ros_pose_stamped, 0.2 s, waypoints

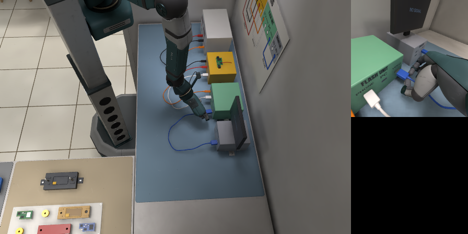R 262 -471 35, 46 -10 -88, -21 -98 0, 6, tips 17 31 107, 18 61 108, 7 44 63. Base. Camera -171 -873 1076, 26 39 -88, 85 -53 1
pose: {position: {x: 0.2624, y: -0.4714, z: 0.0347}, orientation: {x: 0.965, y: -0.104, z: 0.241, w: 0.028}}
gripper: {position: 0.0062}
thumb: {thumb_x: 0.0172, thumb_y: 0.0313, thumb_z: 0.1065}
index: {index_x: 0.0183, index_y: 0.0606, index_z: 0.1076}
middle: {middle_x: 0.0066, middle_y: 0.0444, middle_z: 0.0631}
base: {forward: 0.0000, left: 0.0000, turn_left: 0.000}

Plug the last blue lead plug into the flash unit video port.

pose: {position: {x: 0.2633, y: -0.4727, z: 0.0347}, orientation: {x: 0.965, y: -0.104, z: 0.240, w: 0.029}}
gripper: {position: 0.0000}
thumb: {thumb_x: 0.0183, thumb_y: 0.0373, thumb_z: 0.1025}
index: {index_x: 0.0193, index_y: 0.0526, index_z: 0.1036}
middle: {middle_x: 0.0066, middle_y: 0.0445, middle_z: 0.0631}
base: {forward: 0.0001, left: 0.0000, turn_left: 0.000}
